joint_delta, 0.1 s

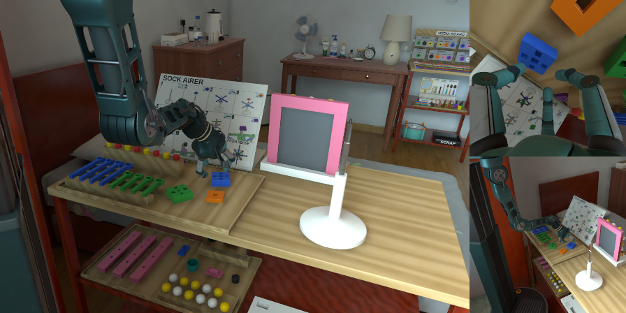R joints -49 6 77 -41 -54 -80, 401 309 838, 19 41 -89, -90 43 0, 48, tips 0 -50 153, 20 12 153, -20 12 153. Torso joints 813. Base. Camera 0 -605 1340, 43 80 -42, 89 -46 3

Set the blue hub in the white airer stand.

R500500495497504505493t500512500i501501500m499501500 B500500500
